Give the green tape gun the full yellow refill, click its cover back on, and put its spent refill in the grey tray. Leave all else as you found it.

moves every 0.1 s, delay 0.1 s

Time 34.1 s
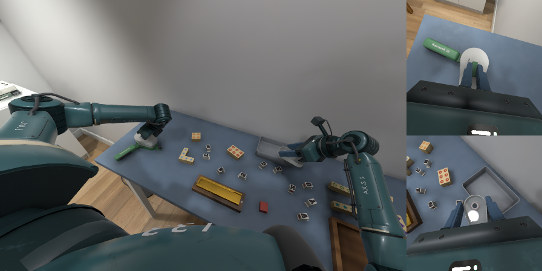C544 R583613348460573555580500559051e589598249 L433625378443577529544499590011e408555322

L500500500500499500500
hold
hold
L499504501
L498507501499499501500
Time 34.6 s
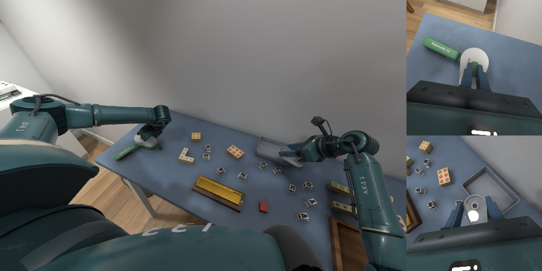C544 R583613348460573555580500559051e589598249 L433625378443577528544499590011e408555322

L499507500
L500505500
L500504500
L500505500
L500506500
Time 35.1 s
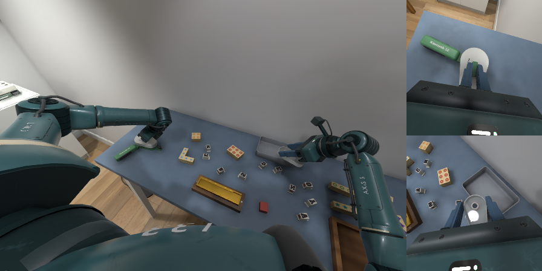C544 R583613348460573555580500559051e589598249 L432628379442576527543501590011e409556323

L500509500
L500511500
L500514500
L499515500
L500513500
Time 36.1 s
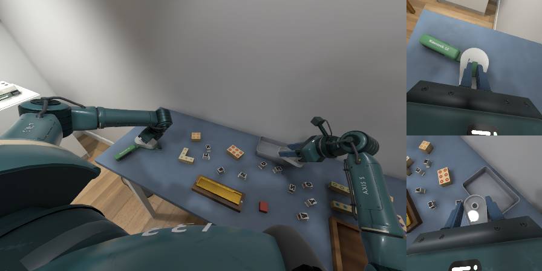C544 R583613348460573555580500559051e589598249 L433629378441576527543500590011e409556322

hold
hold
hold
hold
L500502500e501497501
L500504500
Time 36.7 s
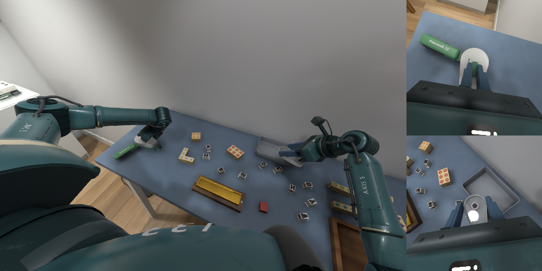C544 R583613348460573555580500559051e589598249 L432628378442577527543500590011e409556322

L501503500
L501502499
hold
L500501499500500500517
hold
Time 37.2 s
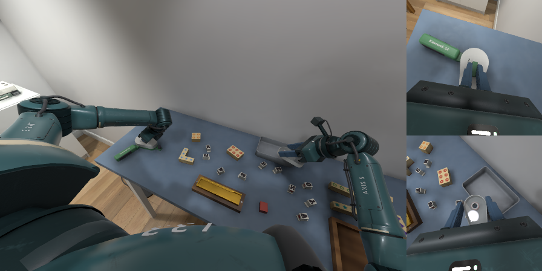C544 R583614348460573555580500559051e589598249 L433629378442576528543500590011e410556323

L500500500
hold
hold
hold
R500501511500504500500 L501487499
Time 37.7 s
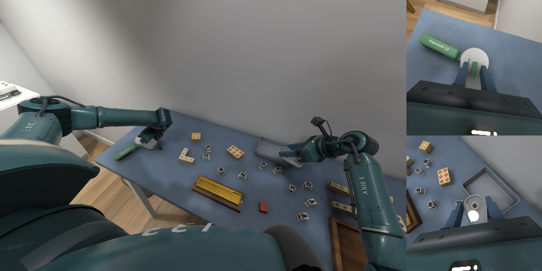C544 R583614348460573555580500559051e589598249 L433629378442576527543500590028e410556323

R499502522500508500500 L504472498500500500540
R498503533500511499500 L515462494500500499540
R498504538501513499500 L526461488500500500540
R499504534501512499500 L527467488500500500540
R500503525501509499500 L521477491500500500540
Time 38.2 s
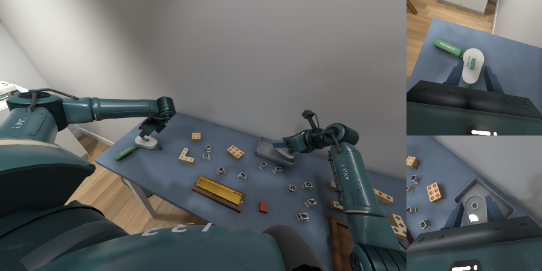C544 R582615364470573561590500544051e584593258 L441612374442577528543500590056e409552323

R500501513501505500500 L511488495500500500534
R500500504500502500500 L504496498
hold
hold
hold
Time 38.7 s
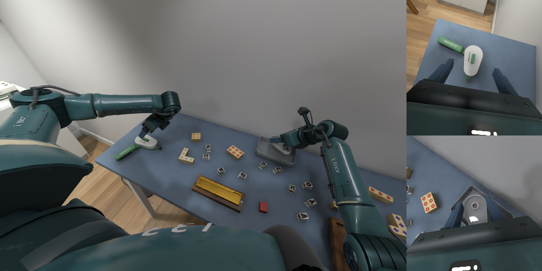C544 R582616367473573563592500540051e583592260 L444609373442577528543500590090e410551324

hold
hold
R501510500501500500500
R502520500
R501526500e494506498
R501523500e493504499
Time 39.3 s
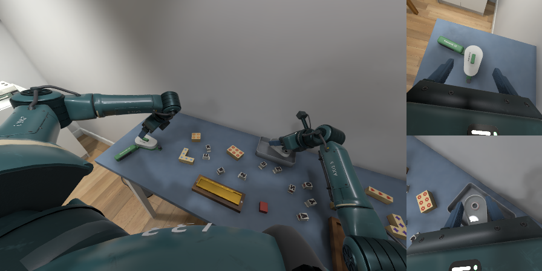C544 R583622367473573563592499540051e582593259 L444609373442577528543500590090e410551324

R499521500
R500517500
R500513500
R500509500
R499505500
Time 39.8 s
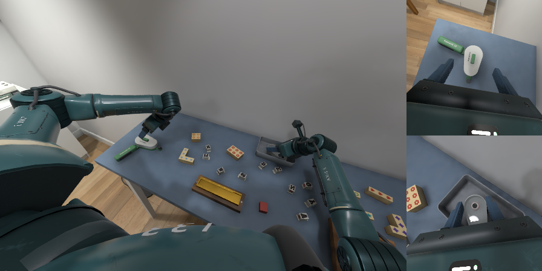C544 R583630367473573563592499540051e581594259 L444610373442577528543500590090e410551324

R500503500
hold
hold
R500501500
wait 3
R500501500500500500510
R500501500500500500508
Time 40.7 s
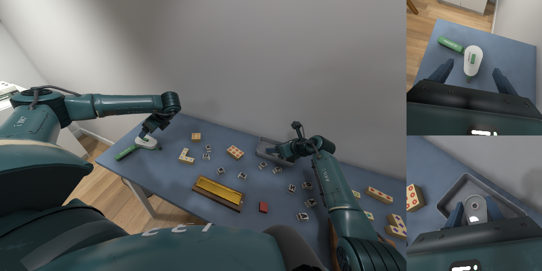C544 R583631367473573563592499540054e581594259 L444609373442577528543500590090e410551324

R500500500
hold
R500493500
R500482500
R502470498500500500531
